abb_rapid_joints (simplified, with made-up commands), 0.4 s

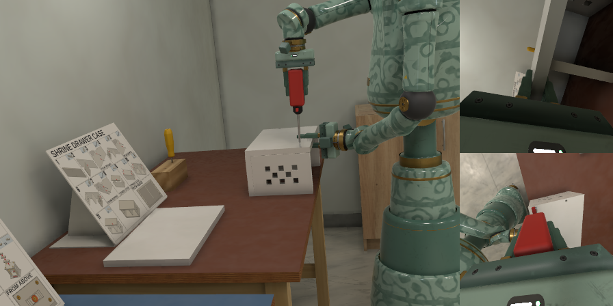R joints 79 -3 -88 89 112 -113 42, 359 90 1117, 3 0 -100, 100 -6 3, 42. L joints 2 5 -62 72 -97 -53 46, 363 -52 939, 94 -34 0, 0 0 -100, 17. Torso joints 507. Base. Camera 298 1729 1297, 17 -96 -21, -98 -15 -11
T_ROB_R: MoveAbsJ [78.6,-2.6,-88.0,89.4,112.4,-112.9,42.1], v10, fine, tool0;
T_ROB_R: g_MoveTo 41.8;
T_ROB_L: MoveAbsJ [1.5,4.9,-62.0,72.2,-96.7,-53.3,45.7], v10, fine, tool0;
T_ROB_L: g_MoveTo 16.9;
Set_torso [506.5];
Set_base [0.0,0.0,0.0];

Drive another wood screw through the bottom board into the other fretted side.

T_ROB_R: MoveAbsJ [77.0,-2.9,-88.4,87.4,112.2,-112.5,40.8], v20, fine, tool0;
T_ROB_R: g_MoveTo 31.8;
T_ROB_L: MoveAbsJ [1.4,5.0,-61.6,72.8,-95.8,-52.0,44.2], v10, fine, tool0;
T_ROB_L: g_MoveTo 0.0;
Set_base [0.0,-0.1,0.0];
